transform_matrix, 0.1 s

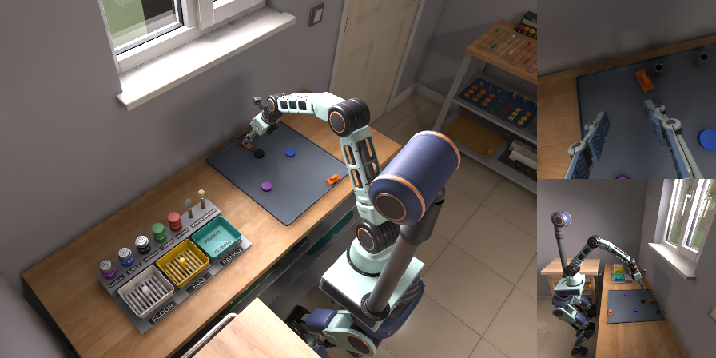R 679 -124 149, 44 1 -90, 1 -100 0, 58. Base. Camera -187 792 1364, 42 -50 -76, -74 -67 4
matrix: 0.898 0.011 0.440 0.679 0.009 -1.000 0.007 -0.124 0.440 -0.003 -0.898 0.149; gripper: 0.058
base: 0.000 0.000 0.000

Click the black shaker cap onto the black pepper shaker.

matrix: 0.898 -0.031 0.438 0.682 -0.027 -1.000 -0.015 -0.161 0.438 0.002 -0.899 0.118
